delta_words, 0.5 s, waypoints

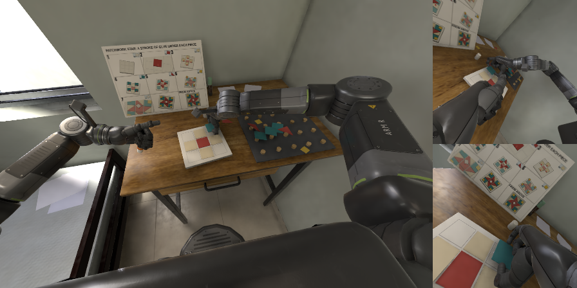R -20 468 456, -7 100 -2, -33 0 94, 28, tips 16 18 107, 16 77 108, 6 44 65, -10 42 57, -22 41 52. L -195 363 273, 80 17 -57, -54 -20 -82, 0, tips 54 -100 78, 23 -47 56, 6 -37 55, -11 -35 51, -28 -39 63. Base. Head -10 52. Camera 1472, 0 79 61, 100 0 0

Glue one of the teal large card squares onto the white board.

R left 3 down 13 near 6 tipaway 0 close 15t500503499i501496499m500500500r500499501l501500500 L right 0t500500500i500498499m500496500r500499498l500499498 B500500500 E500499
